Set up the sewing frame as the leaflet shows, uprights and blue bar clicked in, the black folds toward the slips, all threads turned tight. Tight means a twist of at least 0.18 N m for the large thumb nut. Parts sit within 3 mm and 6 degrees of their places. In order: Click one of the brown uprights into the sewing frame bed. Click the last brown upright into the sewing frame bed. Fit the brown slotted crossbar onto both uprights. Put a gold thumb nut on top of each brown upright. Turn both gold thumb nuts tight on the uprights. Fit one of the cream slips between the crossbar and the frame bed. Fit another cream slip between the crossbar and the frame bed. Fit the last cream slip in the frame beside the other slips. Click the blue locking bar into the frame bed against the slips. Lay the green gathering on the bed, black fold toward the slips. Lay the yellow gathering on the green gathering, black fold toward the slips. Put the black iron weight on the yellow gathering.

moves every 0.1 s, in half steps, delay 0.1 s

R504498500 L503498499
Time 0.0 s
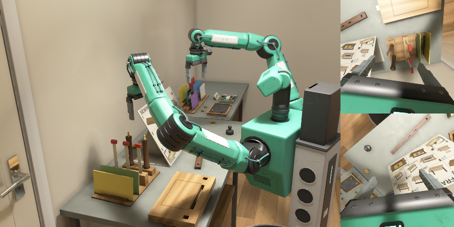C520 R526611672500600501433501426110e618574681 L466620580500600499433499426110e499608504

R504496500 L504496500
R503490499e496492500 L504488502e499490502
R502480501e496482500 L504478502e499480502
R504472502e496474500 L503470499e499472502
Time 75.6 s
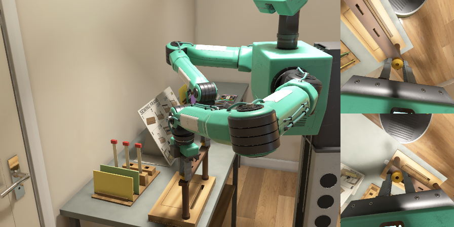C520 R527649565499600500523500403029e504573653 L505648502500600499527499404028e541571420

R503500499498610499500 L504498502502610501500
R503500499498610499500 L504498502502610501500
R503500499498612499500 L504498500500612500500e495494504
R503500499498612499500 L504498500500612500500
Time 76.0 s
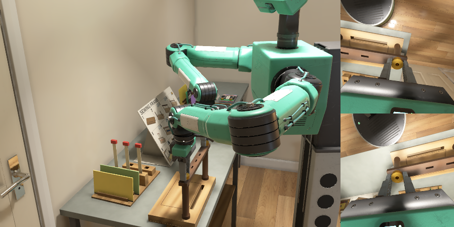C520 R527649565499600500452500412029e504574653 L505648502500600499456500410028e542571420

R503500499498610499500 L504498502501610498500
R503498499500610500500 L504498502501612498500e497498501
R501498498500612500500e500512504 L504498500502612501500
R501498498498612499500 L504498500502612501500
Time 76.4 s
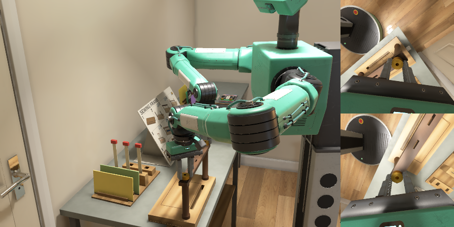C520 R527649565500600501403500476028e504578654 L505648502500600500404500473028e541570420

R501498498497610501500 L504498500500610500500
R501498498499612502500 L504498502500612500500e493494505
R501498498500612500500 L504498502500612500500
R501498498500612500500 L504498500500612500500
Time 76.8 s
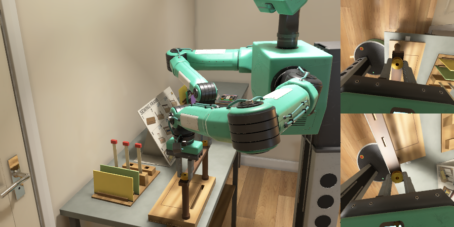C520 R527649565500600500417500556028e504580654 L505648502500600500415500553028e541569420

R502498501498610499500e500514504 L504498500501610498500e496498503
R503498499498610499500 L504498502501610498500
R503498499500612500500 L504498502502612501500
R503498499500612500500 L504498502502610501500e500496500
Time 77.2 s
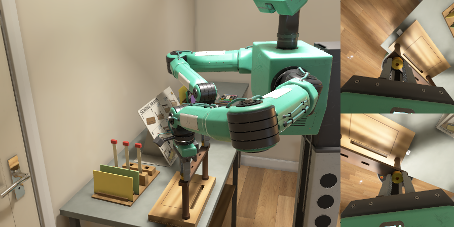C520 R527649565500600500486500599028e504583655 L505648502501600500483501598028e541568420

R503498499497610501500 L504498502502610501500
R503498499497612501500 L504498502501612498500
R501500498498596499510 L504498502501596498510e494496504
R501500498498518499509 L504498502502518501509
